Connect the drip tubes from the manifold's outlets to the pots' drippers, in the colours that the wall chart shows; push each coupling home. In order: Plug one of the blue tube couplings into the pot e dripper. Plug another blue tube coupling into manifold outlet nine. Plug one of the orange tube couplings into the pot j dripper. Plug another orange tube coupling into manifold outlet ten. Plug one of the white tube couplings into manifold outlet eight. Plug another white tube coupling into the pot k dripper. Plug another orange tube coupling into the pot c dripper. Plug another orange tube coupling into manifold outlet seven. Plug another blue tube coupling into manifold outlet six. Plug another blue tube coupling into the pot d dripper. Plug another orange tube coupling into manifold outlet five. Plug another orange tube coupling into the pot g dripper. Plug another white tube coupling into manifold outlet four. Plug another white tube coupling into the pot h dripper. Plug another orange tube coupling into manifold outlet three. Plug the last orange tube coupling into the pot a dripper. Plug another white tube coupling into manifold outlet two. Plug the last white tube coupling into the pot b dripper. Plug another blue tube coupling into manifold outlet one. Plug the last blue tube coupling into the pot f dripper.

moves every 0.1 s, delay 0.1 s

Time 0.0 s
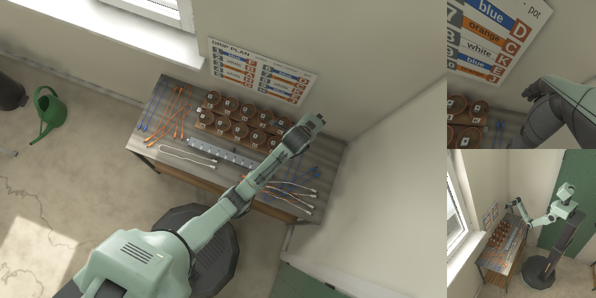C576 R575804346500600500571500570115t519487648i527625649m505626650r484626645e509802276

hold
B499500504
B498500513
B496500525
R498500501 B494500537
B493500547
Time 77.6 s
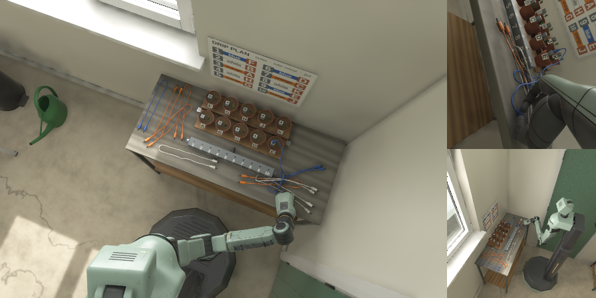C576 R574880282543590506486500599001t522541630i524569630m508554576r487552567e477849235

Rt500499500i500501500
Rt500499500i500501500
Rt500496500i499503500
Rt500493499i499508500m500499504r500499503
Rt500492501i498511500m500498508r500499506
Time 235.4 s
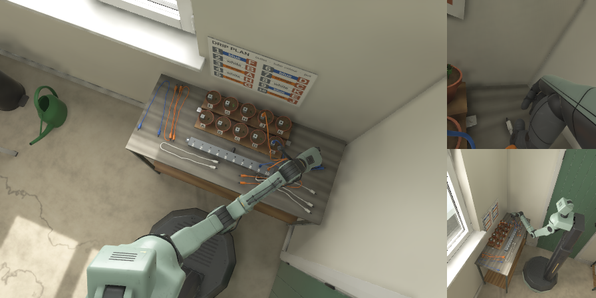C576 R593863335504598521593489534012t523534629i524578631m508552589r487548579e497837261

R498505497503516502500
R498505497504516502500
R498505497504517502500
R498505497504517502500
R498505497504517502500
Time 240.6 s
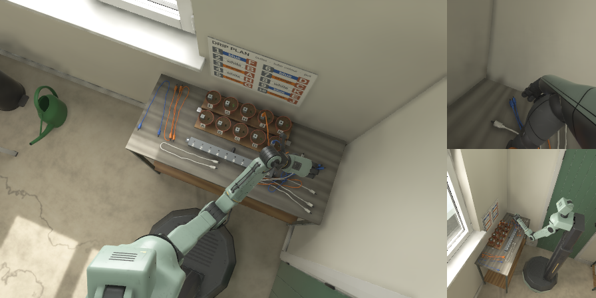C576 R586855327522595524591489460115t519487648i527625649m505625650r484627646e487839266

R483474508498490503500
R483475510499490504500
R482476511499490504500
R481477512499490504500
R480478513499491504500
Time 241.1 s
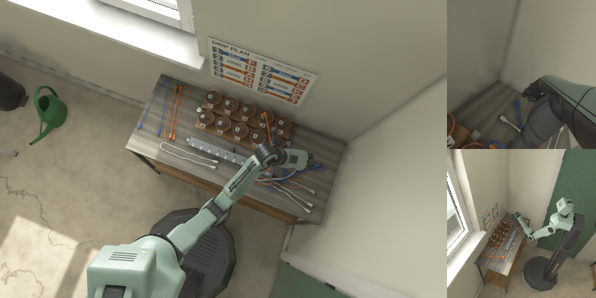C576 R577842331513596525597493476115t519487648i527625649m505626650r484627646e489838269

R481479513499492503500
R483482511500493503500
R485485510500494503500
R489489508500495502500
R493492505500497502500
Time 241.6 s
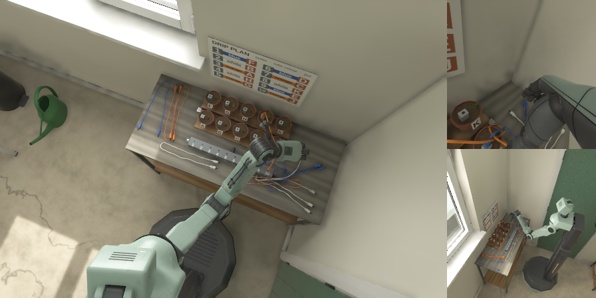C576 R566832338504597525600498491115t519487648i527625649m505626650r484627646e490835274

R496496502500498501500
hold
R500500500
hold
hold
hold
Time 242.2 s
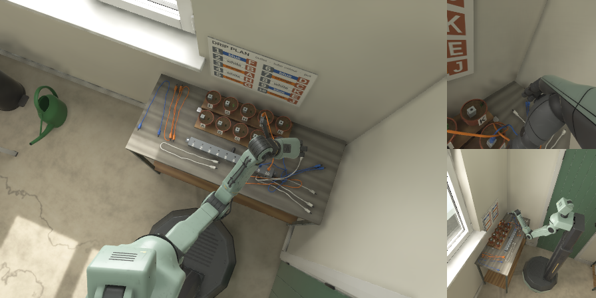C576 R564830339502597525600499494115t519487648i527625649m505626650r484627646e491834275

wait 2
Ri498500500m500488500r500495500
Ri496500500m500460491r499471498
Ri494500500m502436466r501432475
Ri494500500m503444446r502430445
Rm504469456r503457440
Rm502492478r501488464
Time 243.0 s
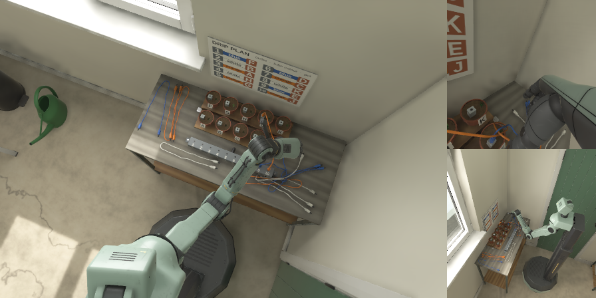C576 R564830339502597525600499494086t519487648i521625649m506561617r485560621e491834275

Rm500497492r501498489
Rm500499494r500500494
hold
hold
hold
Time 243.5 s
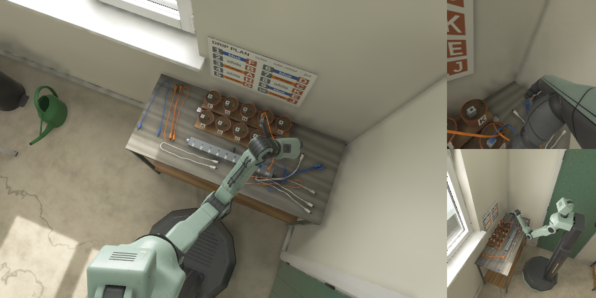C576 R564830339502597525600499494082t519487648i519625648m508552590r486548580e491834275

Rt500506501i500492502
Rt500509501i500488502
Rt500511501i500486502
Rt500511500i500489500
Rt500511500i500490500
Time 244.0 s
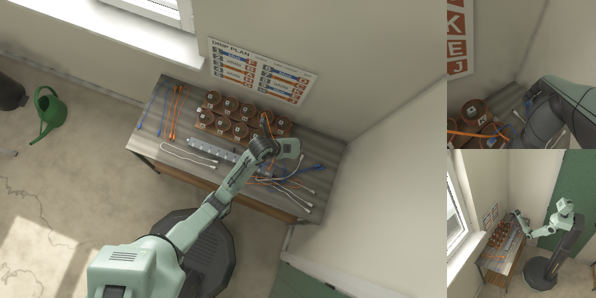C576 R564830339502597525600499494062t519500649i520610650m508552590r486548580e491834275

Rt500511500i500490496
Rt500509497i500489491
Rt500510491i501490486
Rt501511484i502491484
Rt502509483i502491489
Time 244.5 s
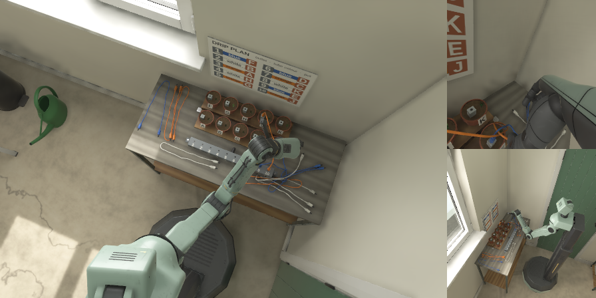C576 R564830339502597525600499494038t520515643i520593638m508552590r486548580e491834275

Rt502508488i502491495
Rt501508495i501490499
Rt501510499i501495500
Rt500508500i500496500
Ri500498500
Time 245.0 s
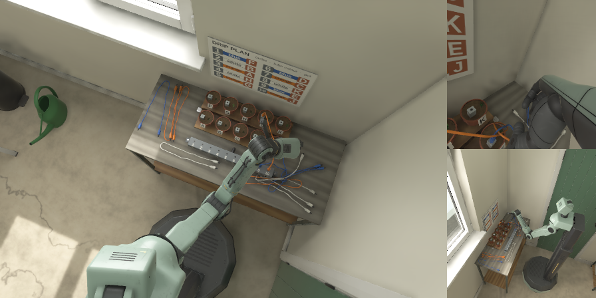C576 R564830339502597525600499494017t522530629i523581630m508552590r486548580e491834275

Rt500500499
Rt500501500
Rt500498500i500499500
Rt500501499i500496499m500500498r500501498
Rt500501500i500499500m500501500r501500500
Rt500502499i500499499m500501500
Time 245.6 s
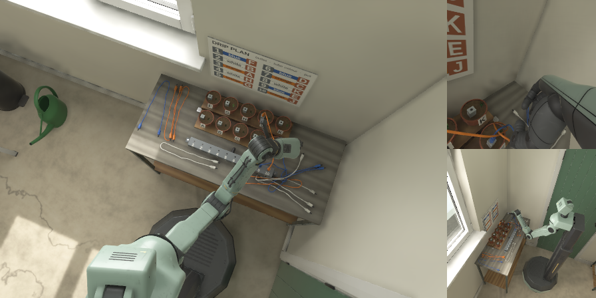C576 R564830339502597525600499494014t522532629i523578630m508552589r486548579e491834275

Rt500501501i500502501r500500501
hold
hold
R504491500501502500500
R510483499502504499500
R518481497503506498500
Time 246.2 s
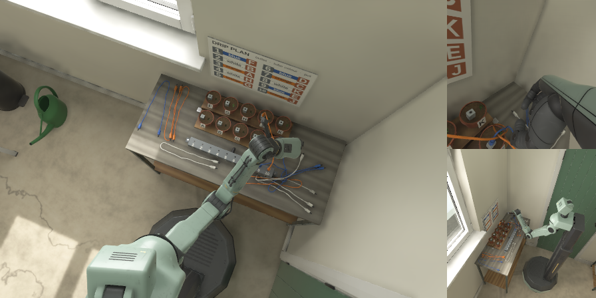C576 R565827339503597526600499492012t522534629i523579631m508553589r486549579e491833276

R524484495504508498500
R529497493505510498500
R531514492505511498500
R527531492504511498500
R521542492503509499500
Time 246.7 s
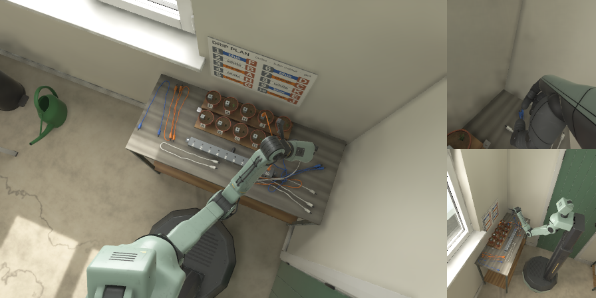C576 R580826336511594532597497475013t522534629i523579631m508553589r486549579e497830276

R516549492502507500500
R513551492502506500500
R510552492502505500500
R508550493501504500500
R506545494501504500500
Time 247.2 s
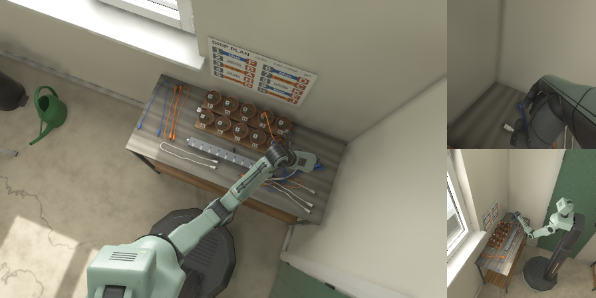C576 R589853332514593534593500464013t522534629i523579631m508553589r486549579e493836268

R504539495
R502530496500502499500
R501521497
R500510499
R500503500
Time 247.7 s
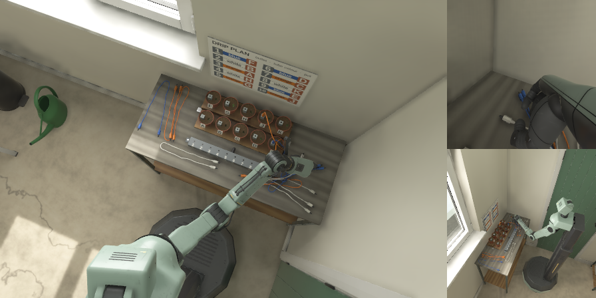C576 R591870330515593534592499460013t522534629i523579631m508553589r486549579e490839264

hold
hold
R502504504501501501500
R504510509
R506515513500502500500
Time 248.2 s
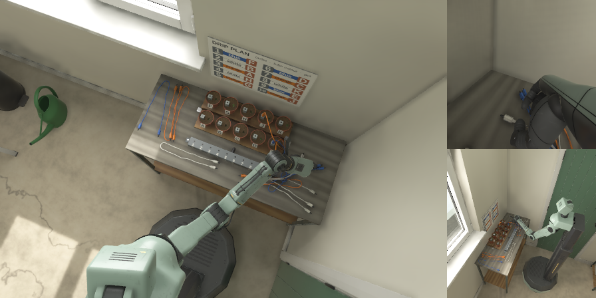C576 R591871331515593535591500459013t522534629i523579631m508553589r486549579e490839264

R506518512500502500500
R503518508
R501516503
R500513500
R500509500
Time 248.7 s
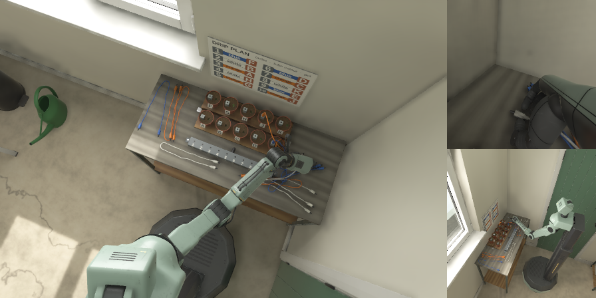C576 R593881336515593534591501458013t522534629i523579631m508553589r486549579e492837268

hold
R499504499
Rt500501500i500498500
Rt500505500i500495500
hold
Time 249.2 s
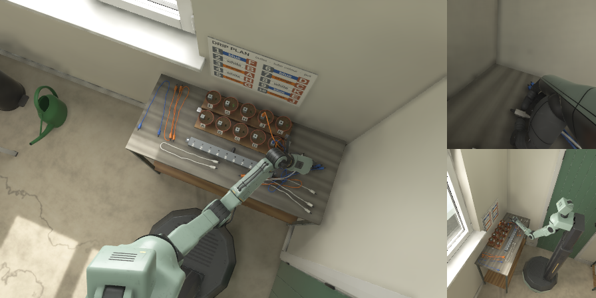C576 R593881336516592535591500458010t523535628i524577630m508553589r486549579e492837267

Ri500495500
Ri500495500
hold
Rt499502500i500495500
Ri500495500
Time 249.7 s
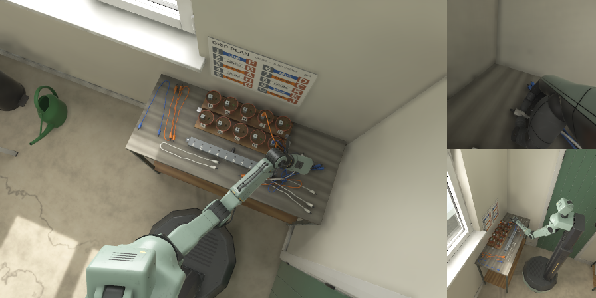C576 R593881336516592535591500458003t523539628i524570630m508553589r486549579e492837267

Rt499498500i500500501
Rt500503499i501497498m500500499r500500499
Rt500507497i501493496m500500496r500500496
Rt501510497i502491496
R500502500t500509497m500500496r500500496
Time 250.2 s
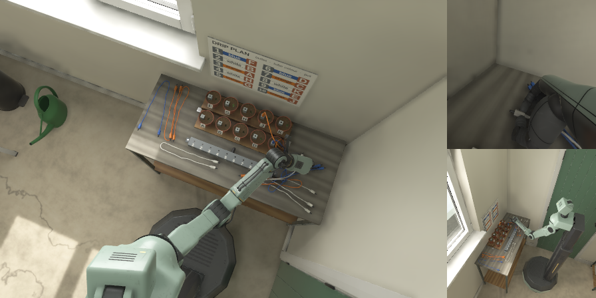C576 R593882336516592535591500457001t523540627i525567630m508553587r486549577e492837267

R500497500m500500496r500500497
R500491500t500509497i501492496m500500496r500500497
R500482500t501507497i501493496m500500496r500501497
R500476500t501504499i500495498m500500496r500501497
R500477500i500496498r500501497
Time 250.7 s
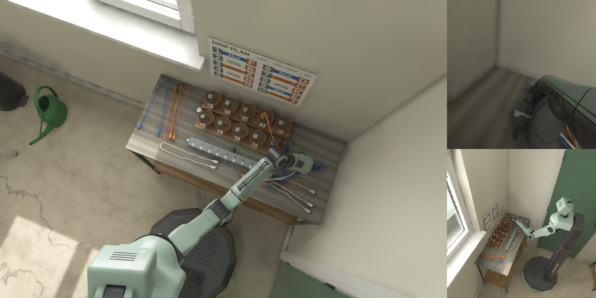C576 R593876336516593535590500457000t522541628i525567630m508553581r486549572e492837268

R500483500m500500497r500501497
R500491500m500501497
Rr500501498
hold
hold
R494492498502500499500
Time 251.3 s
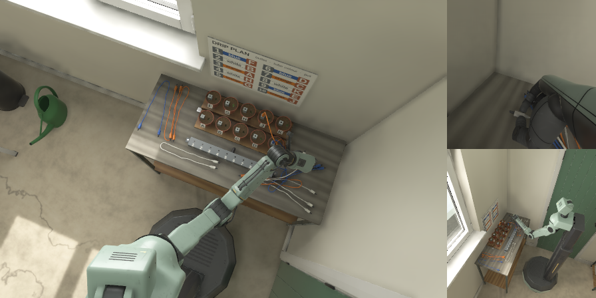C576 R593870336516593534591501457001t522540629i525568631m508554576r486551568e493836268

R486483495504501497500
R478475493506501496500
R473469491508501495500t500505498r500501500
R470465490510502494500t500506497i501494497
R468462489511502494500t500507497i501493497
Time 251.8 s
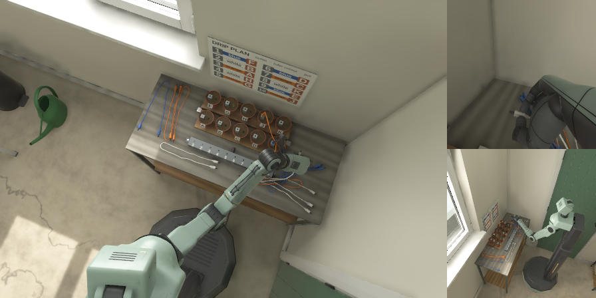C576 R585859333522588542590499456001t522540629i525568631m508554576r486551568e485842263

R468459488511501493500t501508497i501492496
R469458487511501493500t502509496i502491495
R470458487511501493500
R472457487511502493500t502510496i502490495
R476456486512502493500
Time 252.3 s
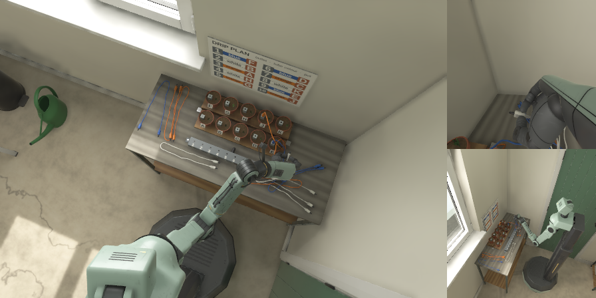C576 R568836327534573559588496453001t522541628i525567630m508554576r486552568e472848253

R480455485512501492500
R487453484513501491500
R495453484513501490500
R505454485512502490500
R515455486511502490500
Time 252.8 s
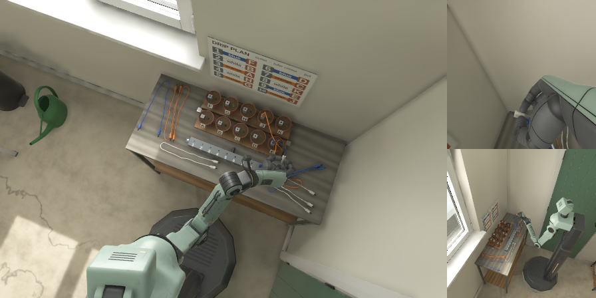C576 R559810319546551572586494449000t522541628i525567631m508554576r486552568e467850248

R524458487509501491500t501509497i501492496
R531461487508502491500t501506498i501495498r500500499
R535464488507502491500t501505498
R537465488505502492500t501506497i501494496
R538465489504502492500t501508497i501493496
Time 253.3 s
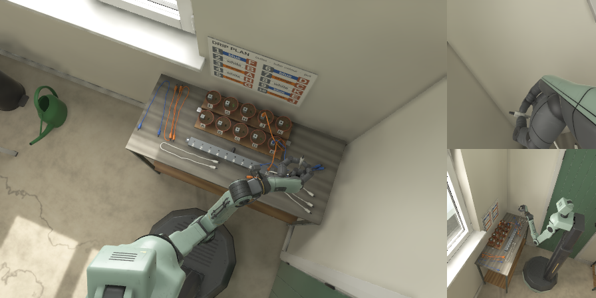C576 R573786312556530578583488445001t521541629i525567631m508554576r486552567e477847252

R537464490504501492500t501509496i501492495
R535461491503501493500i502491495
R532458492501502493500t502510495
R528456494500502493500
R524454496500501494500
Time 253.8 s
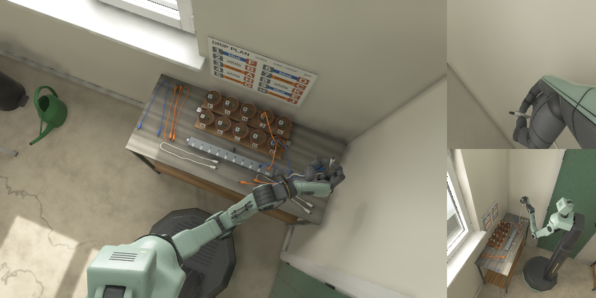C576 R594764307560518578580479443000t521541629i525567631m508554576r486552567e497839256

R518451497500501494500
R513449498500501493500
R507448499499501493500
R503447499498501494500
R499447499498501494500t501509497i501492496
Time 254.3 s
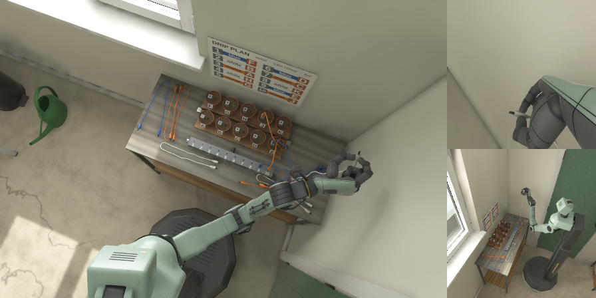C576 R603737305563511577576469442000t521541628i525567631m508554576r486552567e516824263

R496447500498501493500t501506498i501495497
R495449500497501493500t501505498
R495452501496500494500t501506497i501494497
R496461501496500495500t501505498i500495498
R497471501496500495500r500500501
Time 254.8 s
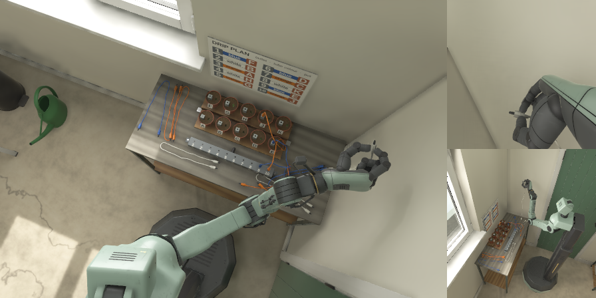C576 R602708305565508576571458444001t521541629i525567631m508554576r486552567e529805270

R498484501
Ri501495497
R500500500
hold
hold
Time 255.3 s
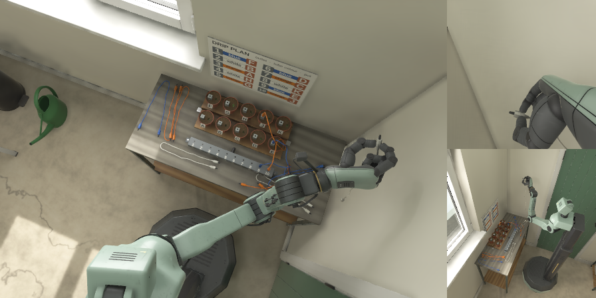C576 R601700305565508575569453445001t521541629i525567631m508554576r486552568e532799271

hold
hold
hold
hold
hold
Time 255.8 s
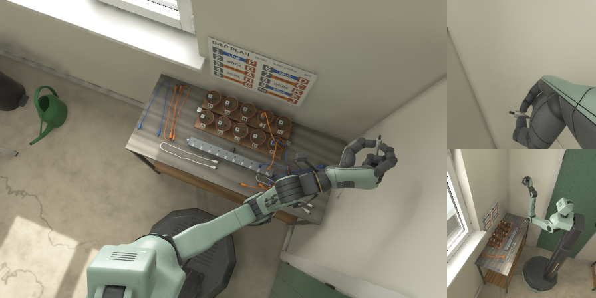C576 R601700305565508575569453445001t521541629i525567631m508554576r486552568e532799271

hold
hold
hold
hold
hold
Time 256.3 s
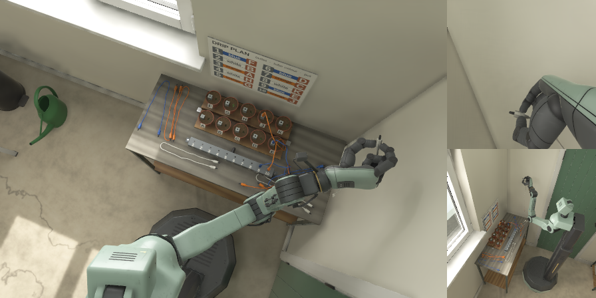C576 R601700305565508575569453445001t521541629i525567631m508554576r486552568e532799271

hold
hold
hold
hold
hold
